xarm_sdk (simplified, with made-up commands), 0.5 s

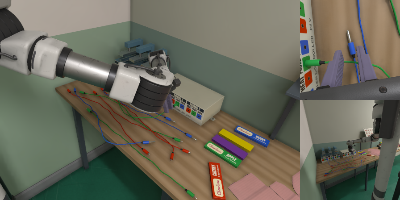R 764 -110 63, 6 -34 -94, -99 -15 -1, 23. Base. Camera 152 -550 631, 61 55 -58, 70 -71 6
arm.set_servo_cartesian([764.3, -109.6, 62.5, -179.5, -20.4, -81.8])
arm.set_gripper_position(175)
base.move(0.0, 0.0, 0.0)

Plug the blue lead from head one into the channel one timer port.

arm.set_servo_cartesian([763.7, -111.2, 53.5, -179.5, -20.4, -81.6])
